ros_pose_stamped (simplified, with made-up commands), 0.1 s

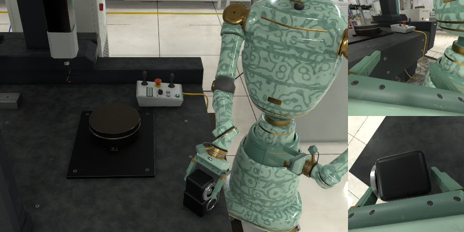R 681 -81 102, 54 -14 -83, -23 -97 1, 107. L 316 92 61, -27 -96 -7, -92 28 -27, 110. Camera 1576 292 1093, -71 -39 -58, -49 87 3
right_pose: {position: {x: 0.6815, y: -0.0807, z: 0.1020}, orientation: {x: 0.951, y: -0.108, z: 0.287, w: 0.039}}
right_gripper: {position: 0.1072}
left_pose: {position: {x: 0.3163, y: 0.0923, z: 0.0615}, orientation: {x: 0.358, y: -0.638, z: 0.483, w: 0.482}}
left_gripper: {position: 0.1100}

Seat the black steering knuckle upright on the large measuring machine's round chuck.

right_pose: {position: {x: 0.6851, y: -0.0813, z: 0.0970}, orientation: {x: 0.950, y: -0.109, z: 0.290, w: 0.036}}
right_gripper: {position: 0.0762}
left_pose: {position: {x: 0.3162, y: 0.0923, z: 0.0612}, orientation: {x: 0.358, y: -0.638, z: 0.483, w: 0.481}}
